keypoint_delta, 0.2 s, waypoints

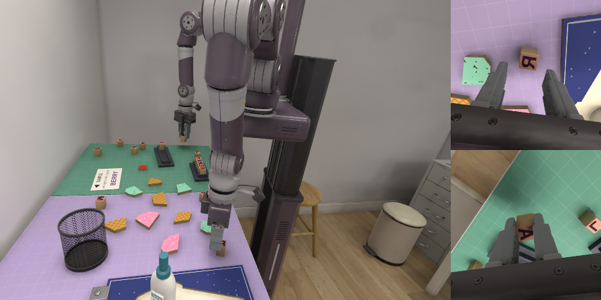R -157 421 1114, 0 100 0, 89 0 -45, 23. L 29 446 476, 0 100 1, -9 1 -100, 49. Base. Camera 1392, 4 39 92, 99 -11 0

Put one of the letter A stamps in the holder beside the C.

R492486498527501492477501503 L500500500
